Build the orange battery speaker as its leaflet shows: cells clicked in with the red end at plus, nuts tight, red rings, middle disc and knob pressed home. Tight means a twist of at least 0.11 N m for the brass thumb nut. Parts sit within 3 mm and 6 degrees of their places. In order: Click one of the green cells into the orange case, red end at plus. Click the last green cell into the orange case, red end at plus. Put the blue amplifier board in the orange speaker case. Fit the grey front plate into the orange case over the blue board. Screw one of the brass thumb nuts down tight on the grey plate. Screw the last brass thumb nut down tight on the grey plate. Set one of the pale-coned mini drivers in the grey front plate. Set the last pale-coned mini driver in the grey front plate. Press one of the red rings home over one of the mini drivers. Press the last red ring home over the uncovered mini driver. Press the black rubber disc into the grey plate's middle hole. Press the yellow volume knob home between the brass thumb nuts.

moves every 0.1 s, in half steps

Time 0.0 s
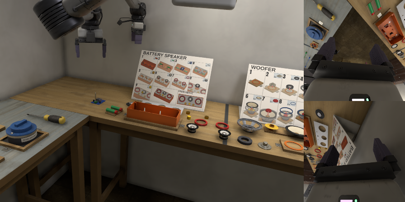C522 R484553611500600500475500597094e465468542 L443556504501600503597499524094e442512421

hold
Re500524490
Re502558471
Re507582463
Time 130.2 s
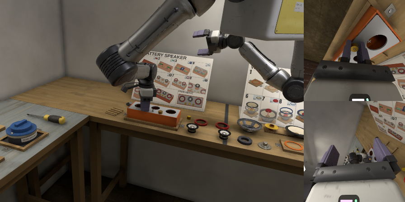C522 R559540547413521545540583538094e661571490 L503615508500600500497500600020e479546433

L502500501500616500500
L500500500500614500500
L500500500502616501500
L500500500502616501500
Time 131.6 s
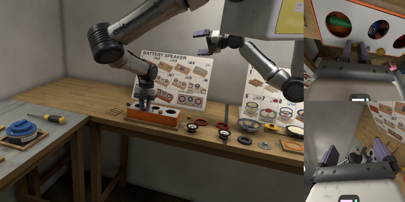C522 R559540547413521545540583538094e661571490 L503615508500600500596500473020e469532444

hold
hold
hold
hold
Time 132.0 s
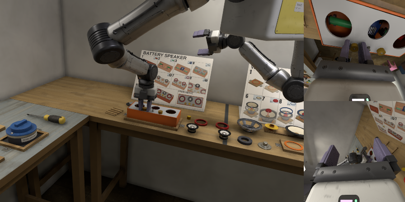C522 R559540547413521545540583538094e661571490 L503615508500600500596500473027e469532444

L500500500500494500500
L500500500500468500500
L500500500500436500500
L501500498500408500500
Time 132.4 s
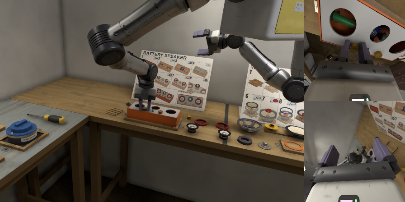C522 R559540547413521545540583538094e661571490 L503615508500600500600500497027e470533442

L500500500500392500500
L500500500500386500500
L500500500500386500500
L501500498500386500500
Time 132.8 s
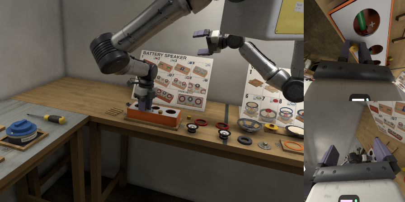C522 R559540547413521545540583538094e661571490 L503615508500600500570500572027e473539438

L500502500500384500500
L500502500500384500500
L500500500500386500500
L500500500500386500500
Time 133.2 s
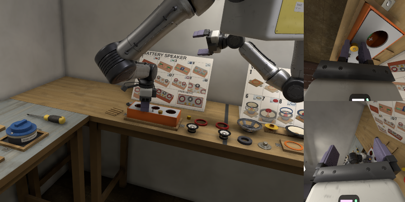C522 R559540547413521545540583538094e661571490 L503615508500600500491500600027e479545434

L500500500500384500500
L500500500500386500500
L500500500500386500500
L500500500500384500500
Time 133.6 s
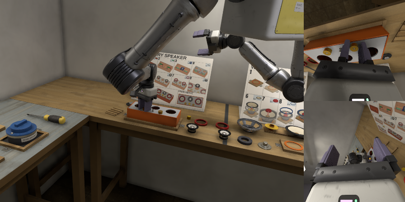C522 R559540547413521545540583538094e661571490 L503615508500600500418500558027e486552430

L501500498500384500500
L501500498500386500500
L500500500500386500500
L502500501500386500500
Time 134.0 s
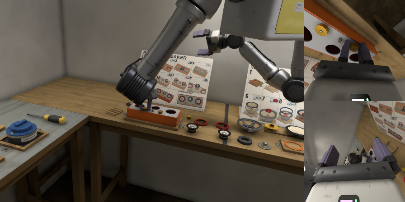C522 R559540547413521545540583538094e661571490 L503615508500600500403500475027e496559427

L502500501500386500500
L500500500500386500500
L500500500500384500500
L500500500500384500500
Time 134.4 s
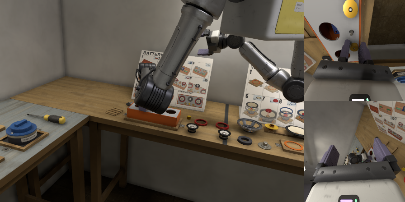C522 R559540547413521545540583538094e661571490 L503614508500600500456501410027e511566427

L502500501500386500500
L502500501500386500500
L500500500499386502500
L500500500499386502500
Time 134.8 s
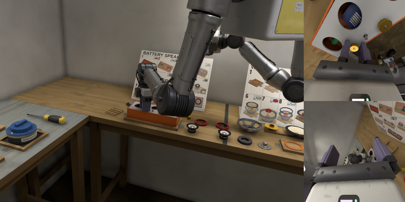C522 R559540547413521545540583538094e661571490 L503614508500600500540500408027e528571431

L502500501500388500500
L502500501500402500500
L499500502499422502500
L499500502499456502500
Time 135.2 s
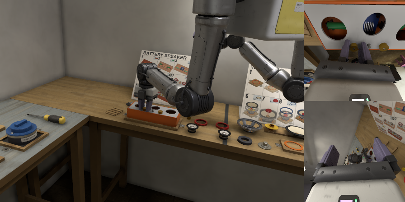C522 R559540547413521545540583538094e661571490 L503615508501600500588500453027e544572438

hold
hold
hold
L500498500500500500487
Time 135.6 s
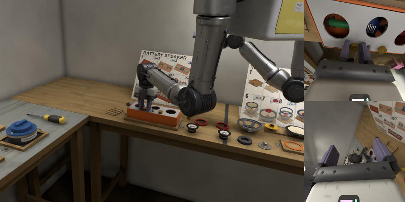C522 R559540547413521545540583538094e661571490 L503615508500600500593500464027e545572439

hold
L500500500
hold
hold
hold
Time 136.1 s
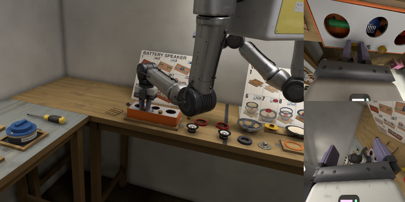C522 R559540547413521545540583538094e661571490 L503614508500600500593500464019e545572439

L500500500500518500493e482500487
L500500500500550500504
L500500500502580501500
L500500500502598501500
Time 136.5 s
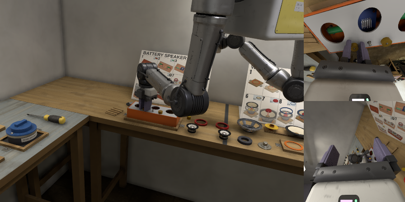C522 R559540547413521545540583538094e661571490 L503614508500600500570500428019e538572435

L500500500500606500500e422494468
L500500500500608500500
L500500500500608500500
L500500500500610500500
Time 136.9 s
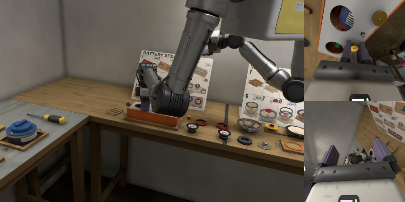C522 R559540547413521545540583538094e661571490 L503614508500600500496500400019e522570429

L500500500500610500500
L500502500500608500500
L500502500500608500500
L500502500500610500500
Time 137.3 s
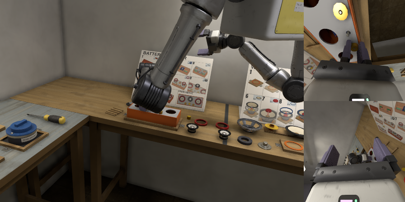C522 R559540547413521545540583538094e661571490 L503614508500600500424500435019e507564427

L500502500500608500500
L500502500500608500500
L500502500500610500500
L500502500502610501500
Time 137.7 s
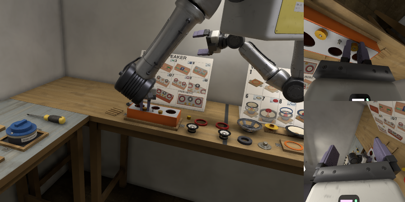C522 R559540547413521545540583538094e661571490 L503614508500600500401500511019e494558427

L500502500502608501500
L500502500499608502500
L500502500499610502500
L500502500500610500500
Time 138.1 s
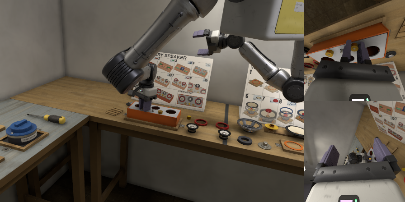C522 R559540547413521545540583538094e661571490 L503614508500600500440500580019e484551430

L500502500500608500500
L502502501500610500500
L502502501500610500500
L500502500502608501500
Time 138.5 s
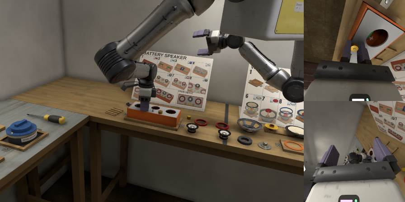C522 R559540547413521545540583538094e661571490 L503614508500600500518500598019e478544434

L500502500502608501500
L500502500500608500500
L500502500500610500500
L500502500500610500500
